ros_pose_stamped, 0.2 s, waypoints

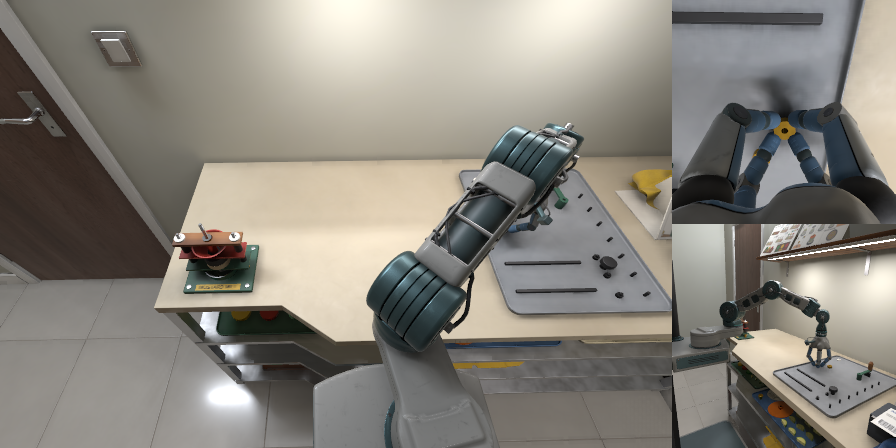R 552 -347 28, 0 0 -100, 72 69 0, 21, tips 0 -19 156, 21 0 156, 0 21 156, -20 0 156. Base. Head -3 52. Camera 16 159 735, 62 -3 -78, -5 -100 0
pose: {position: {x: 0.5523, y: -0.3471, z: 0.0280}, orientation: {x: 0.393, y: 0.920, z: 0.000, w: 0.001}}
gripper: {position: 0.0212}
thumb: {thumb_x: 0.0000, thumb_y: -0.0194, thumb_z: 0.1561}
index: {index_x: 0.0207, index_y: 0.0000, index_z: 0.1563}
middle: {middle_x: 0.0000, middle_y: 0.0208, middle_z: 0.1562}
ring: {ring_x: -0.0197, ring_y: 0.0000, ring_z: 0.1557}
base: {forward: 0.0000, left: 0.0000, turn_left: 0.000}
head: {pan: -0.050, tilt: 0.899}

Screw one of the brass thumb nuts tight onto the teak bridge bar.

pose: {position: {x: 0.5495, y: -0.3240, z: 0.0469}, orientation: {x: 0.368, y: 0.930, z: 0.000, w: 0.001}}
gripper: {position: 0.0065}
thumb: {thumb_x: 0.0000, thumb_y: -0.0143, thumb_z: 0.1540}
index: {index_x: 0.0113, index_y: 0.0000, index_z: 0.1517}
middle: {middle_x: 0.0000, middle_y: 0.0113, middle_z: 0.1516}
ring: {ring_x: -0.0126, ring_y: 0.0000, ring_z: 0.1522}
head: {pan: -0.049, tilt: 0.900}
